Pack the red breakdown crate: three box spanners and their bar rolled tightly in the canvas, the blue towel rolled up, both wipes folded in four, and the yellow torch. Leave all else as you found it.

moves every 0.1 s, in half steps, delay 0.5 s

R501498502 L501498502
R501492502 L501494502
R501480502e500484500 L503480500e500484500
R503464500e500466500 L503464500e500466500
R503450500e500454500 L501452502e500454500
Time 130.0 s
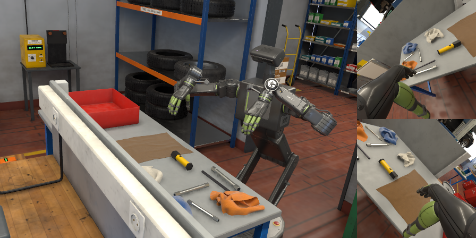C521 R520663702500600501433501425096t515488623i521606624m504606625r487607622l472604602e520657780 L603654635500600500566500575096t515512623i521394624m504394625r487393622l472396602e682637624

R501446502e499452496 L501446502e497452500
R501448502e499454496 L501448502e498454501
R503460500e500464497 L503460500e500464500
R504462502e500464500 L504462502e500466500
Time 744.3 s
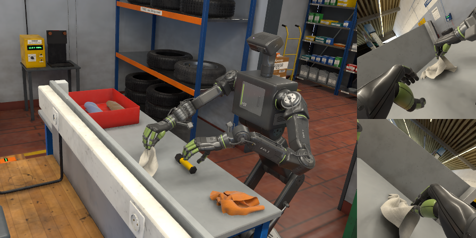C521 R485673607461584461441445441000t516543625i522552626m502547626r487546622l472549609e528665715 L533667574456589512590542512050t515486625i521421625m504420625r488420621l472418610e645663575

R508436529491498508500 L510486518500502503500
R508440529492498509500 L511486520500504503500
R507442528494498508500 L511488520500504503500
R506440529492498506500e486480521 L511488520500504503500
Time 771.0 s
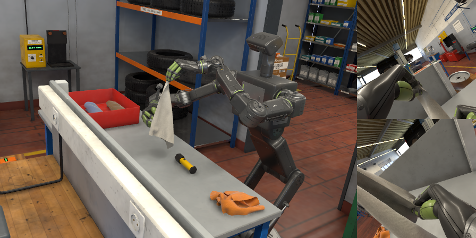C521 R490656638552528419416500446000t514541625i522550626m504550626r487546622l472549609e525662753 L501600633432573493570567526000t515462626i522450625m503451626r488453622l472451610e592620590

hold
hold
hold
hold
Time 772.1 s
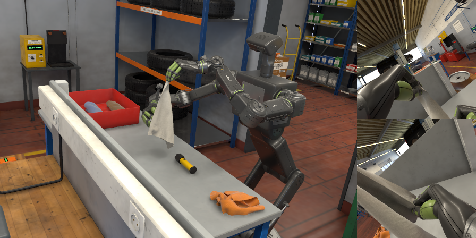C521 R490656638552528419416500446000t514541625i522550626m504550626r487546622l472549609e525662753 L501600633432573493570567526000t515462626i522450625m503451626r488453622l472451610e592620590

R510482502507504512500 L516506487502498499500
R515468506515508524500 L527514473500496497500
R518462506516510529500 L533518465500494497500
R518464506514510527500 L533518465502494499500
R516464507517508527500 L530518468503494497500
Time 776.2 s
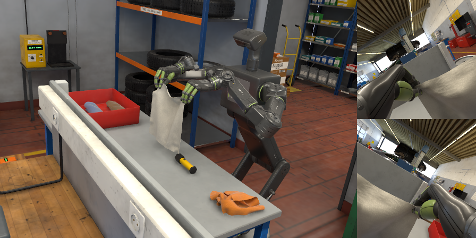C521 R489624679462581455431443456000t513542625i522550625m504551626r487546622l472549609e499631776 L519623632443581484569557544000t515462626i522450625m503451626r488453622l472451610e611635602

B495475500
L506498492501500502500 B497486500
hold
hold
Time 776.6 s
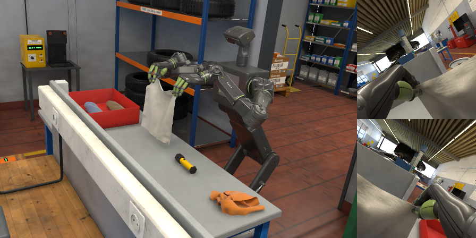C521 R480624700462581455431443456000t513542625i522550625m504551626r487546622l472549609e489631799 L510623653443581484569557544000t515462626i522450625m503451626r488453622l472451610e601635625

hold
hold
hold
hold
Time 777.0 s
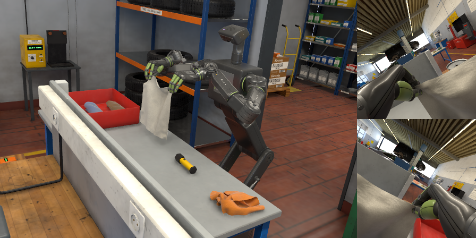C521 R474624713462581455431443456000t513542625i522550625m504551626r487546622l472549609e484631809 L505623666443581484569557544000t515462626i522450625m503451626r488453622l472451610e598635636

hold
hold
hold
L503498500
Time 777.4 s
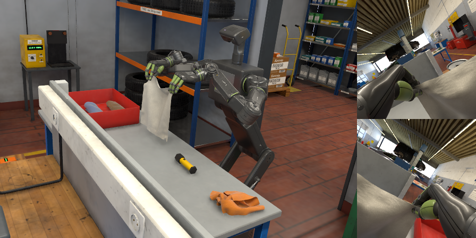C521 R475624711462581455431443455000t513542625i522550625m504551626r487546622l472549609e485631810 L505623664443581485569557544000t515462626i522450625m503451626r488453622l472451610e597635636

hold
hold
hold
hold
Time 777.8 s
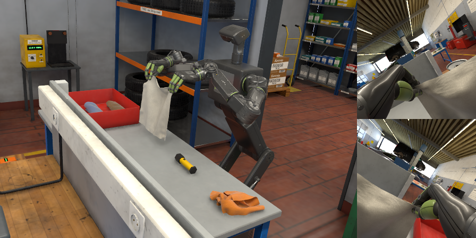C521 R475624713462581455431443456000t513542625i522550625m504551626r487546622l472549609e484631810 L505623665443581484569557544000t515462626i522450625m503451626r488453622l472451610e597635636

hold
hold
hold
hold
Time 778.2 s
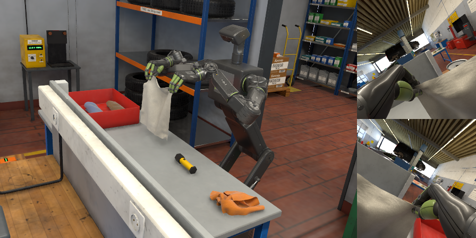C521 R475624712462581455431443455000t513542625i522550625m504551626r487546622l472549609e484631810 L505623665443581484569557544000t515462626i522450625m503451626r488453622l472451610e597635636

hold
hold
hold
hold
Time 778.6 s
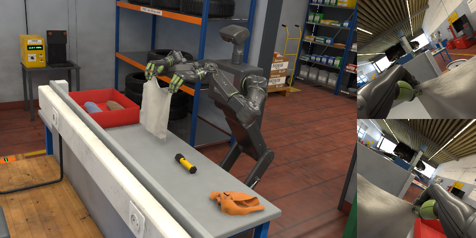C521 R475624712462581455431443455000t513542625i522550625m504551626r487546622l472549609e484631810 L505623665443581484569557544000t515462626i522450625m503451626r488453622l472451610e597635636

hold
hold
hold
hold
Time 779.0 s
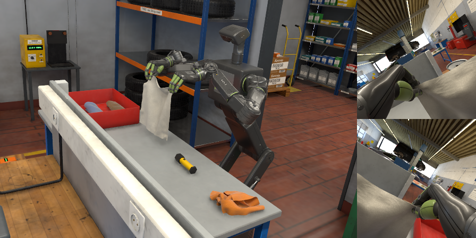C521 R475624712462581455431443455000t513542625i522550625m504551626r487546622l472549609e484631810 L505623665443581484569557544000t515462626i522450625m503451626r488453622l472451610e597635636

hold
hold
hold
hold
